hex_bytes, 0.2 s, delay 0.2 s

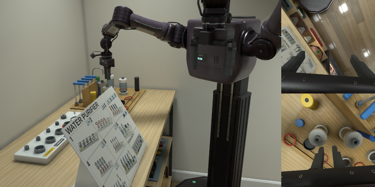R -212 415 1564, -1 100 1, -56 -1 83, 19. L 208 185 775, 0 100 0, 68 0 -73, 110. Base. Camera 1363, -1 32 95, 100 2 0

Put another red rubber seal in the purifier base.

5D89377AB80180E770D37800800800800800800000800800800
